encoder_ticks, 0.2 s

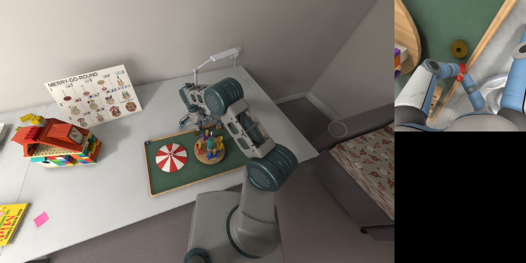R joints 10 -57 55 77 19 56 27, 568 233 780, 2 -24 -97, 100 9 0, 8, tips 0 -14 157, 124 0 138, 0 14 157, -123 0 139. Torso joints 565. Base. Head 8 55. Camera 11 173 1526, 57 8 -82, 14 -99 0
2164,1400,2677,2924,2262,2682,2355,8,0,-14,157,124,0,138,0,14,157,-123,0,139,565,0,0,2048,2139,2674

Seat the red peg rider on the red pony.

2164,1399,2674,2924,2264,2684,2353,0,0,-6,153,117,0,144,0,1,150,-117,0,144,565,0,0,2048,2139,2674
